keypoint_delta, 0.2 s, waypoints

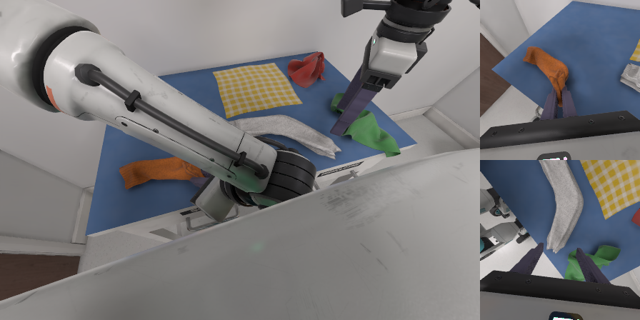R 241 275 294, 0 100 0, 44 0 90, 84. L -99 359 171, -57 73 37, 55 0 83, 10. Base. Head -19 58. Camera 1137, 0 85 53, 100 0 0

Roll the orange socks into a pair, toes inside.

R499500500502500500500500501 L479458516531532471537533478 B500500500
